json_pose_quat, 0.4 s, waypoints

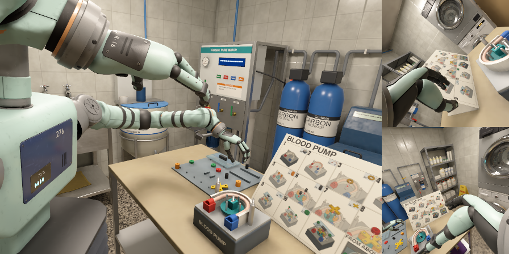R 374 -155 476, 22 80 -56, 96 -29 -4, 81, tips 13 -10 103, 18 89 104, 3 90 105. L 594 302 173, 34 -14 -93, -76 54 -36, 36, tips 13 -15 105, 20 -64 105, 5 -63 105. Base. Camera 402 -474 516, 1 96 -28, 100 0 5
{"right": {"position": [0.374, -0.155, 0.476], "rotation": [0.295, -0.715, -0.517, -0.366], "gripper": 0.081, "thumb": [0.013, -0.010, 0.103], "index": [0.018, 0.089, 0.104], "middle": [0.003, 0.090, 0.105]}, "left": {"position": [0.594, 0.302, 0.173], "rotation": [0.121, -0.456, 0.870, -0.145], "gripper": 0.036, "thumb": [0.013, -0.015, 0.105], "index": [0.020, -0.064, 0.105], "middle": [0.005, -0.063, 0.105]}, "base": [0.000, 0.000, 0.000]}

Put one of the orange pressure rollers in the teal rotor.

{"left": {"position": [0.609, 0.348, 0.135], "rotation": [0.099, -0.574, 0.796, -0.164], "gripper": 0.022, "thumb": [0.013, -0.021, 0.104], "index": [0.020, -0.059, 0.105], "middle": [0.005, -0.059, 0.105]}}
